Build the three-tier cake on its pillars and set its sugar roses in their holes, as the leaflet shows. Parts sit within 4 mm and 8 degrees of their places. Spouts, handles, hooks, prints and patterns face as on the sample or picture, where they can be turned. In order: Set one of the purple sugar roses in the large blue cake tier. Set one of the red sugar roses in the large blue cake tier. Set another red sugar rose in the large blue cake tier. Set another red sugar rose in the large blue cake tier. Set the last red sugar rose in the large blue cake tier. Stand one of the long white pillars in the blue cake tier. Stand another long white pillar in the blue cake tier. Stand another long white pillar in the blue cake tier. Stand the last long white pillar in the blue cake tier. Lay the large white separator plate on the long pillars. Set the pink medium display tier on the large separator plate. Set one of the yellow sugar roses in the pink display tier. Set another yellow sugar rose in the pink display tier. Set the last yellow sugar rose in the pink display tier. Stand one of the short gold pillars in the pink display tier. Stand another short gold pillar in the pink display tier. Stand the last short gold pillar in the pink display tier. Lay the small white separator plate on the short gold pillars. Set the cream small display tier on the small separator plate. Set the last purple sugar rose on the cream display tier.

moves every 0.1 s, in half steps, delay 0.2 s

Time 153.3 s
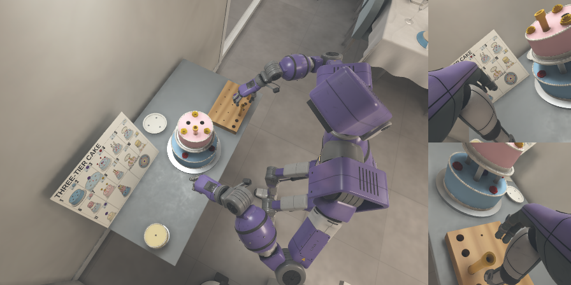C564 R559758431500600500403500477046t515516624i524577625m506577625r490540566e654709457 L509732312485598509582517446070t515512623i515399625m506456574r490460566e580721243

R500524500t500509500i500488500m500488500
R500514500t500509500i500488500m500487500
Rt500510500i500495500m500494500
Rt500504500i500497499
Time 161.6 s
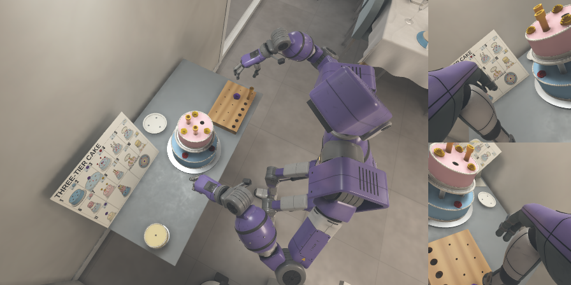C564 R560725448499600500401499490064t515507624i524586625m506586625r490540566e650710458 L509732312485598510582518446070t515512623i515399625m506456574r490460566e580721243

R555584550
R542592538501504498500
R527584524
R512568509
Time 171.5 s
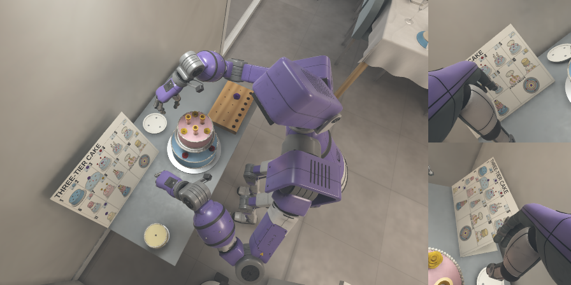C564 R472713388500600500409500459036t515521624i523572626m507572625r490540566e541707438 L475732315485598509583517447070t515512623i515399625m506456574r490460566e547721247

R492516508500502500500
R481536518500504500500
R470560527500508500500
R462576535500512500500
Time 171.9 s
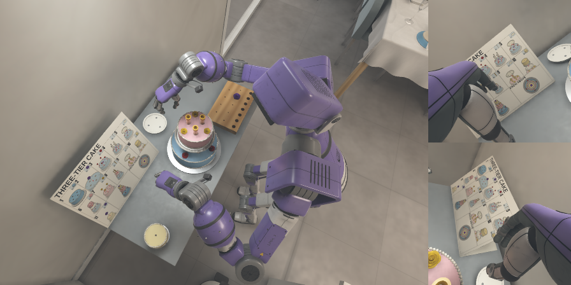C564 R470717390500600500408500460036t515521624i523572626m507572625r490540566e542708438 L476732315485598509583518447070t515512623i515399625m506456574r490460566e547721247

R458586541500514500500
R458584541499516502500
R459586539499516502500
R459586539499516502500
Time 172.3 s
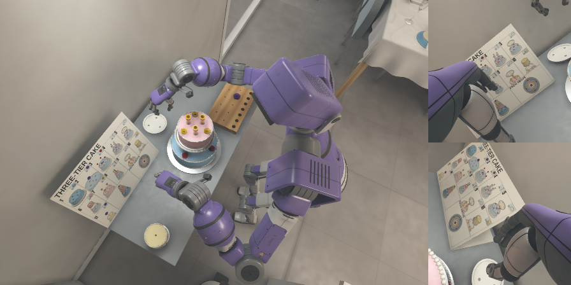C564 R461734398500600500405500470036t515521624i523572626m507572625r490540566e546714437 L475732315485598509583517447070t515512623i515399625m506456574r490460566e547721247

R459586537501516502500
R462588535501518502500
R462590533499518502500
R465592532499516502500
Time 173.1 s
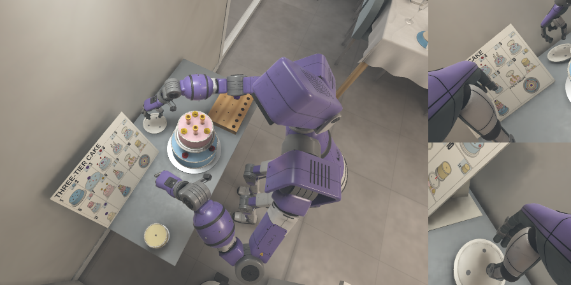C564 R446773413500600500400500492036t515521624i523572626m507572625r490540566e544721427 L476732315485598509583517447070t515512623i515399625m506456574r490460566e547721247

R498526501
hold
hold
hold
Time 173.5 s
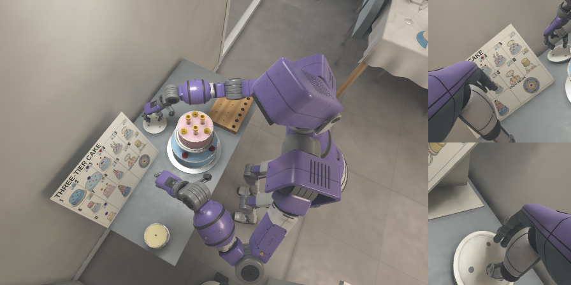C564 R445780414499600500400499494036t515521624i523572626m507572625r490540566e543722424 L475732315485598509583518447070t515512623i515399625m506456574r490460566e547721247

hold
hold
hold
R500498500
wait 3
Rt500498501i500504500m499501500
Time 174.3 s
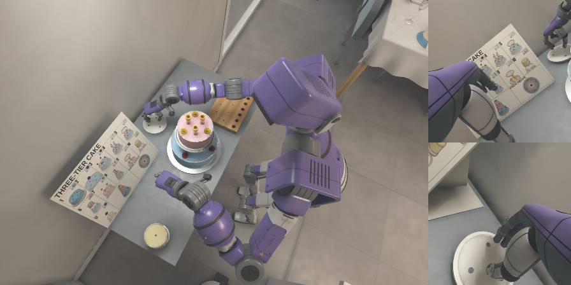C564 R445780414499600500400499494036t515521624i523572626m507572625r490540566e543722424 L476732315485598509583517447070t515512623i515399625m506456574r490460566e547721247

Rt500485502i501519499m499511500r500500506
Rt500465497i500539493m499530497r498509529
Rt500452486i498546485m499546489r496547547
Rt499460482i497537483m498541486r494576536
Rt498477485i498521487r496578507
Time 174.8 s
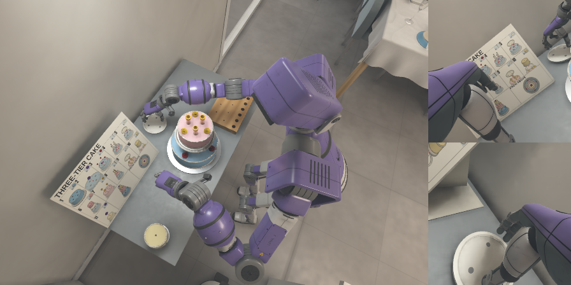C564 R445780414499600500400499494096t515488622i523609620m506601622r488551598e543722424 L475732315485598509583518447070t515512623i515399625m506456574r490460566e547721247

Rt500491492m499514491r502546491
Rt501496496r503518491
Rt501498498m500504497r503507496
R501510498t500504504i500495504m500496504r501498503
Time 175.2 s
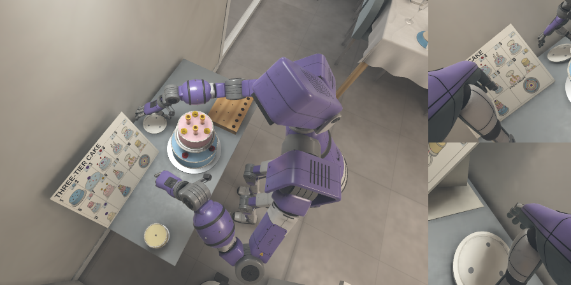C564 R445780414499600500400499494096t515464607i521630607m504629609r487627607e543722424 L475732315485598509583518447070t515512623i515399625m506456574r490460566e547721247

R499526498
R498540499i500496504
R498542501t500502501i500499501m500499500
R500542500t500509505i499495503m500497501
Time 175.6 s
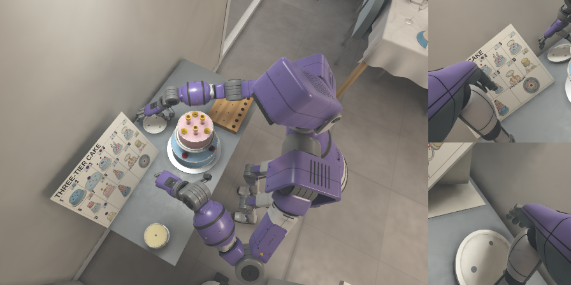C564 R445784413499600500400499494096t515468611i521625611m504626612r488626609e542722422 L476732315485598509583517447070t515512623i515399625m506456574r490460566e547721247

R500534500t500501500i500499500m500499500
R500526500t500505502i500496502m500498501
Rt500496498i500502499m500501500
Rt500501501i500500501m500500501
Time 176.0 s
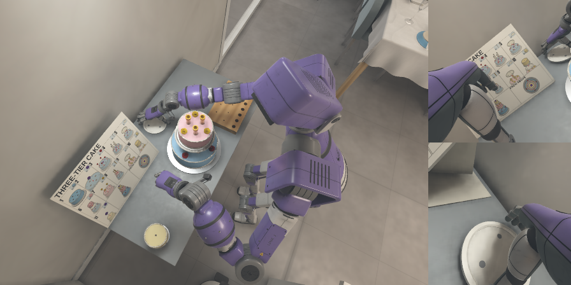C564 R445792413499600500400499494096t515472613i521623612m504624613r488625609e541722418 L476732315485598509583517447070t515512623i515399625m506456574r490460566e547721247

Rt500505504i500497502m500498501
Rt500497499i500501500m500501500
Rt500501501i500497503m500496504r500494505
Rt500504502i500492506m500491507r500488508
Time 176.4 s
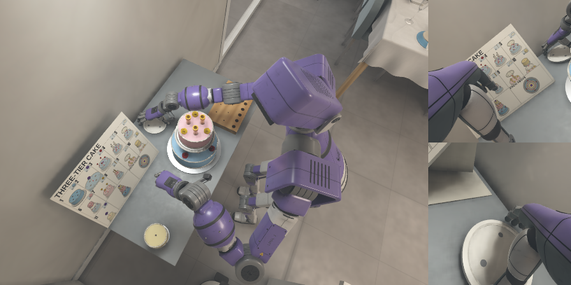C564 R445792413499600500400499494096t515474615i521621614m504623614r488625609e540722417 L476732315485598509583518447070t515512623i515399625m506456574r490460566e547721247

Rt500510506i500488509m500488509r500487509
Rt500509506i500487508m500487508r500487508
Rt501503503i500497501m500501499r500496502
Rt501500499m500502497
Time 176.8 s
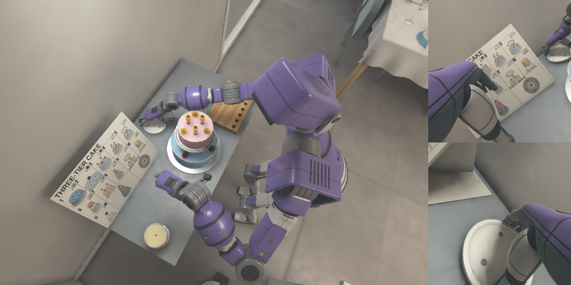C564 R445792413499600500400499494096t515476617i521616620m504614622r488612619e540722417 L476732315485598509583518447070t515512623i515399625m506456574r490460566e547721247

Rt500506501i500497500m500501497r500502499
Rt499507502i500496501m500498500r500499500
Rt499508502i500492503m500494502
Rt499507503m500494503
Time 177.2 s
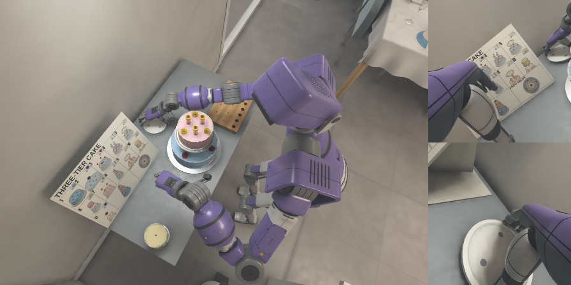C564 R445792414499600500400499494096t515478618i521615619m504615620r488612619e540722417 L476732315485598509583517447070t515512623i515399625m506456574r490460566e547721247

Ri499491504
hold
Rt499508503i499493503m500496501
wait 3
R500500500
R500496500
R500486500
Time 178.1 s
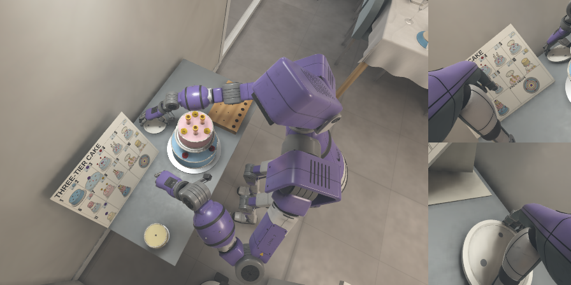C564 R445792413499600500400499494096t515478618i521614620m504614621r487611619e540722418 L476732315485598509583518447070t515512623i515399625m506456574r490460566e547721247

R500470500
R500450500500498500500
R502432499500494500500
R507416496500486500500e513488545
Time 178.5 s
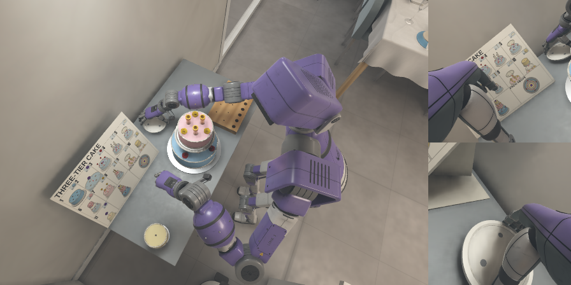C564 R445786413499600500400499494096t515478618i521614620m504614621r487611619e542722421 L475732315485598509583518447070t515512623i515399625m506456574r490460566e547721247

R515404492500476500500e511480551
R520400487500470500500
R527402484499466498500
R532400482499464498500t499507502i499494502r500498501
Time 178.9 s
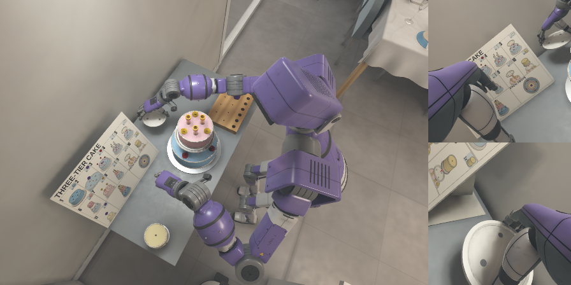C564 R448766412498600500402499478096t515478618i521614620m504614621r487611619e545719431 L475732315485598509583518447070t515512623i515399625m506456574r490460566e547721247

R537400479498464499500
R542404474498464499500
R545406473500462500500t499506502i500493503r501496501
R550410470500460500500
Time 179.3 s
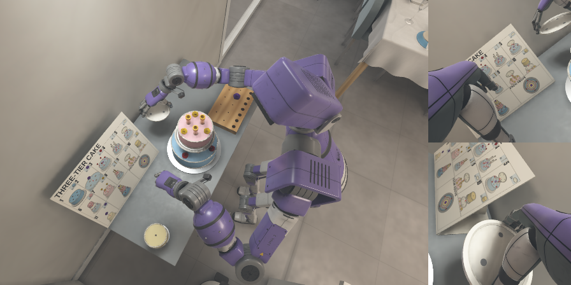C564 R455748408499600500410499456096t515479618i521614619m504614621r487611619e546715437 L475732315485598509583518447070t515512623i515399625m506456574r490460566e547721247

R552416468499462498500
R557416466499462498500
R562420463499462498500
R567426460498462499500t497505501m501495501
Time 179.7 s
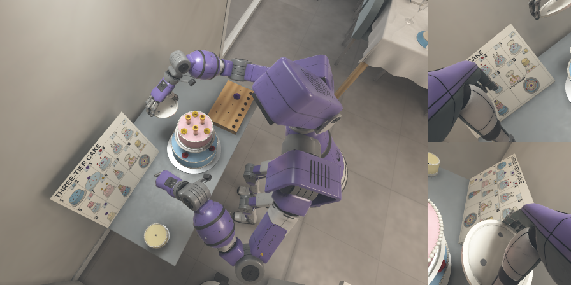C564 R465729401499600500426499433096t515479618i521614620m504614621r488610619e546710442 L475732315485598509583517447070t515512623i515399625m506456574r490460566e547721247

R572432457498462499500
R576442454501464498500
R581452451501466498500
R582472449499468498500
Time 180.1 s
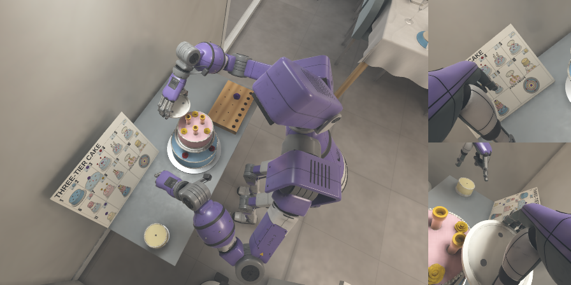C564 R483713391499600500450500413096t515478618i521614620m504614621r488610619e546705444 L475732315485598509583517447070t515512623i515399625m506456574r490460566e547721247

R579498451498470499500
R564520461498476499500
R533534478
R513532491499496498500
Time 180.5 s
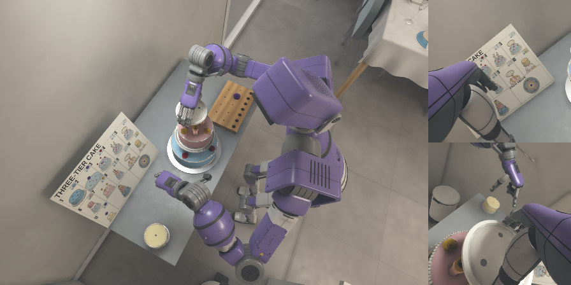C564 R499712382499600500469500405096t514479618i521614620m504614621r488610619e547708444 L476732315485598509583518447070t515512623i515399625m506456574r490460566e547721247

R503516497499498498500
Rt499505502i499494502r500497501
hold
R500500500
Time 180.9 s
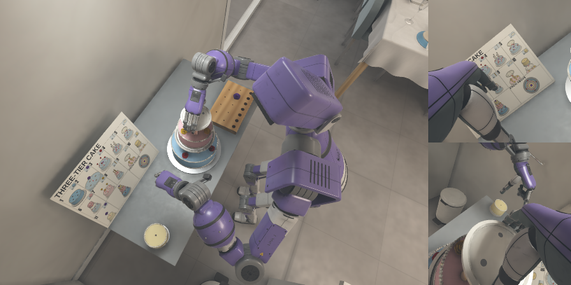C564 R501716380500600499471499404096t515478618i521614620m504614621r488610619e549710444 L475732315485598509583518447070t515512623i515399625m506456574r490460566e547721247

R500504500
R499514502498500501500
R497520503496500501500
R499520504
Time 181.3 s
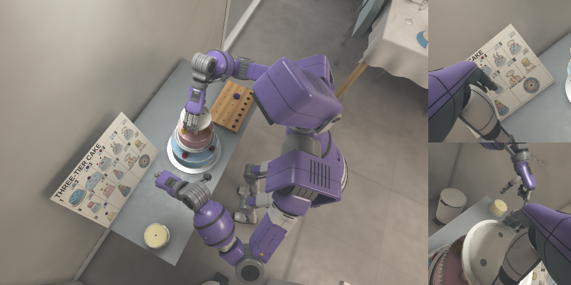C564 R501717380500600498471498404096t515478618i521614620m504614621r487610619e550711445 L475732315485598509583518447070t515512623i515399625m506456574r490460566e547721247

R499518502
R500518500
R500514500
R500508500
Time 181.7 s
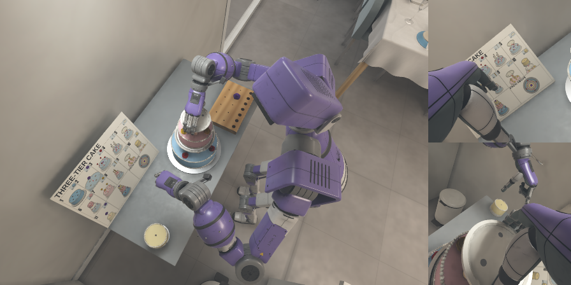C564 R500721381499600497471497404096t515478618i521614620m504614621r487610619e552713445 L475732315485598509583517447070t515512623i515399625m506456574r490460566e547721247

hold
hold
R500502500t500504502i499496502m500497501r501498501 L493512481
R500500500t499501501i500499501m500499501r500499500 L486524459499498498500
Rt500499500i500500499m500501500r500501500 L480538435497496495500
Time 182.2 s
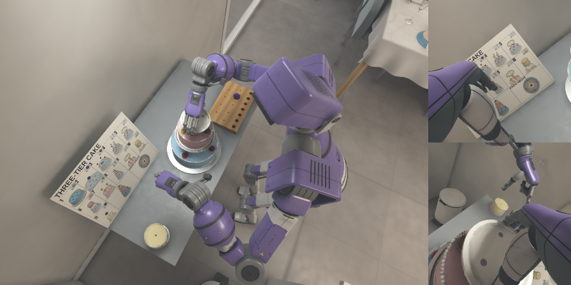C564 R500722381499600497471497404096t515478618i521614619m504614621r487611619e553714445 L475733314485598509583517447070t515512623i515399625m506456574r490460566e548721246

Rt501499499i500501499m500501499r500501499 L474550419496494493500
R500498500t502498499i500502498m500502498r500502499 L470558409494494490500
R500494500t502498498i500503498m500503497r500503498 L470560411494494490500
R500476500t500495496i500506495m500506495r500508495 L471562414494494490500
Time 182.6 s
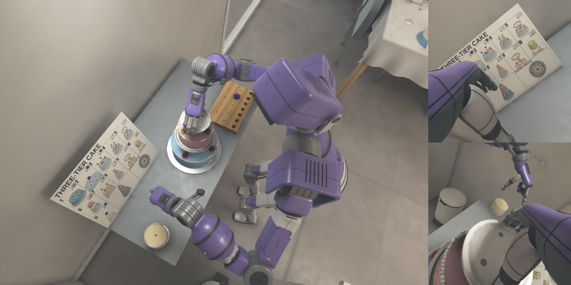C564 R500722381499600497471497404096t516476617i521616618m504616620r487612619e552714445 L471742300489599507585513450070t515512623i515399625m506456574r490460566e553718242

R500458500t498495496i500508494m500508494r500508494 L474566419494492490500
R500450508499506502500t498495496r500508494 L477574423494492490500
R501452521498512501500i500503498r500507495 L480580437494494492500
R502470540498520501500 L487568463
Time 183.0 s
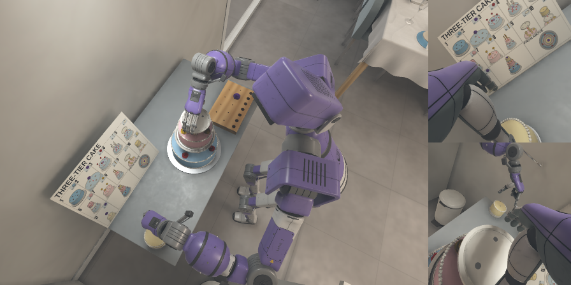C564 R500715381499600497470497405096t516471613i521623613m504623614r487620613e550711445 L465756281497600503588504454070t515512623i515399625m506456574r490460566e555716239

R501488558498530501500 L496552484
R502506563497534503500 L499526496498500499500
R502514563499536504500 L500510500
R502518561499536504500
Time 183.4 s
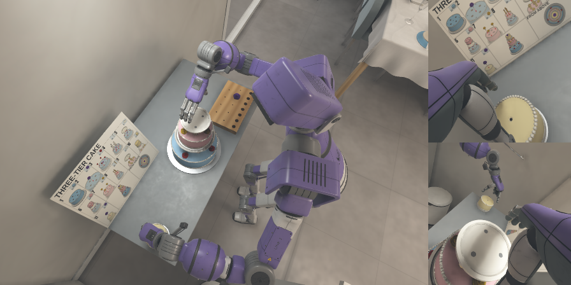C564 R501711392496600495451494413096t515469611i521625612m504625613r487625609e557709452 L463769274500600500589500455070t515512623i515399625m506456574r490460566e555719242

R501518556497536503500
R501522556497538503500
R502522554497536503500
R501522552499534504500
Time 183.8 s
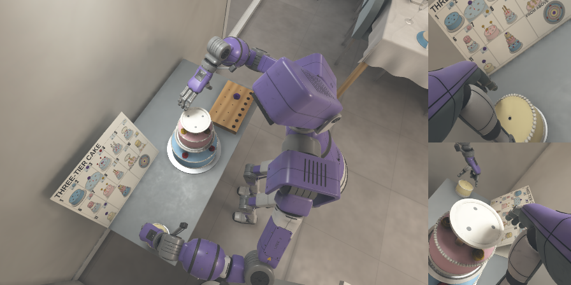C564 R501714403493600495432492428096t515469611i521625612m504625613r487625609e567710458 L463770274500600500589500455070t515512623i515399625m506456574r490460566e555719242

R501522552499536504500
R501524552497536503500
R502524554497536503500e556490517
R502524554499536504500
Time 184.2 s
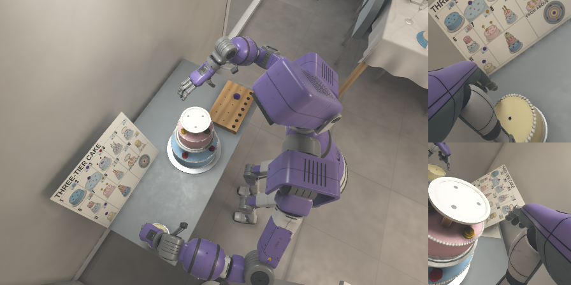C564 R501720416489599496413488452096t515469611i521625612m504625613r487625609e583710463 L463770274500600500589500455070t515512623i515399625m506456574r490460566e555719242

R502524554499536504500
R502526554497536503500
R501528558499536504500
R501530558499536502500
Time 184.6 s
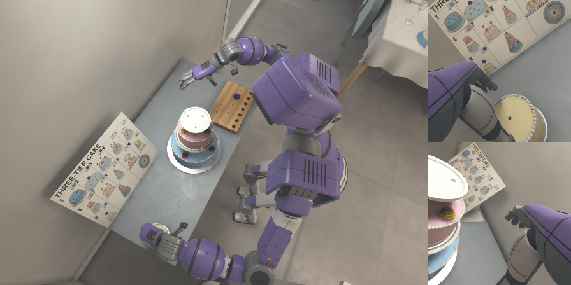C564 R501725428485599497404485477096t515469611i521625612m504625613r487625609e594708466 L463770274500600500589500455070t515512623i515399625m506456574r490460566e555719242

R501528556499534502500
R502524548499524502500
R500518537499514502500
R501512521
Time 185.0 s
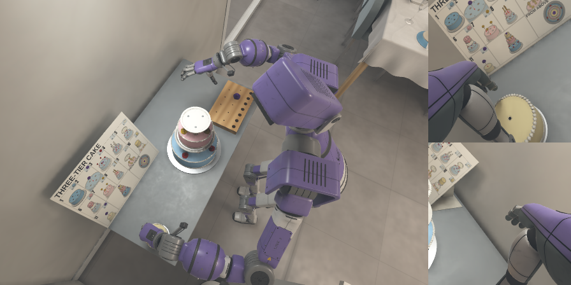C564 R501731440483599500401483500096t515469611i521625612m504625613r487625609e601709465 L463770274500600500589500455070t515512623i515399625m506456574r490460566e555719242

hold
R500500500
hold
hold
hold
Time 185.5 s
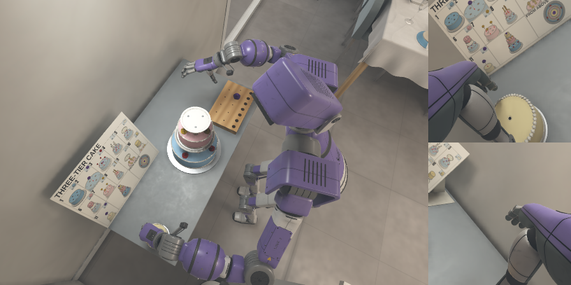C564 R501732443483598501402483503096t515469611i521625612m504625613r487625609e603709465 L463770274500600500589500455070t515512623i515399625m506456574r490460566e555719242

hold
L501500498
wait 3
Lt500501500i501494498m500500501
Lt500507497i502488495m499496513r500500506
Lt500515492i503482491m498473534r498491529
Lt502519488i505479487m497436538r497453548
Lt501517486i504481485m499422519r496419533
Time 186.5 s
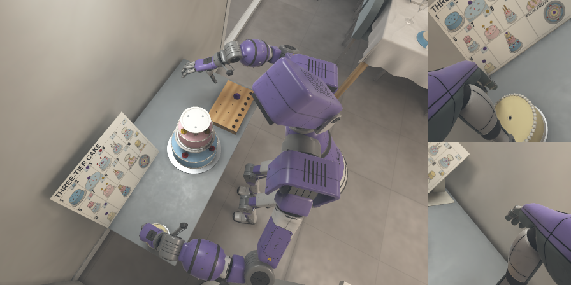C564 R501732443483598501402483503096t515469611i521625612m504625613r487625609e603709465 L463770274500600500589500455078t515516621i516393623m506455583r490460570e555719242

Li503488490m500444501r498426510
Lt500505495i501494494r502454490
Lt499502498m500490495r502482491
hold
